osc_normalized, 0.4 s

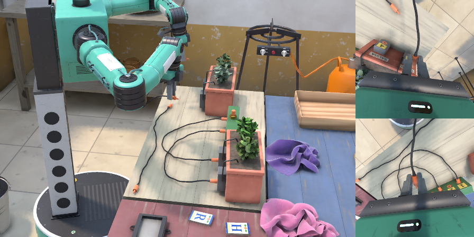R 373 -326 207, -1 0 -100, 67 75 -1, 13. L 501 53 207, 14 0 -99, 0 100 0, 13. Base. Camera 50 -1987 1066, 18 85 -50, 98 -20 1

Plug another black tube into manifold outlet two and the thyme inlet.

[0.395, 0.176, -0.236, -0.030, 0.017, 0.289, 1.00, 0.076, 0.053, -0.255, 0.003, 0.006, -0.302, 1.00, 0.000, 0.000, 0.000]
